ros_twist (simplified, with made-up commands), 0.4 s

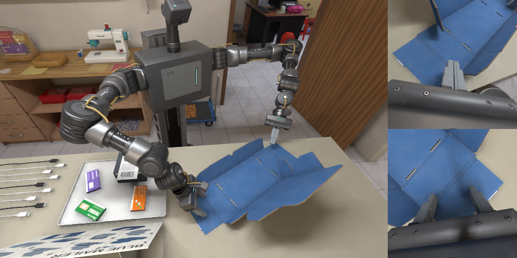R 634 -186 858, 27 44 -85, 85 -52 0, 66. L 554 247 893, 47 -61 -64, -79 -61 0, 0. Base. Camera 905 -374 1544, -64 36 -68, 50 87 -1

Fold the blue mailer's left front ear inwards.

right_twist: {linear: {x: 0.000, y: 0.000, z: 0.000}, angular: {x: 0.00, y: 0.00, z: 0.00}}
right_gripper: {position: 0.066}
left_twist: {linear: {x: -0.103, y: -0.081, z: -0.035}, angular: {x: -0.05, y: -0.03, z: -0.15}}
left_gripper: {position: 0.005}
cmd_vel: {linear: {x: 0.000, y: 0.000}, angular: {z: 0.000}}
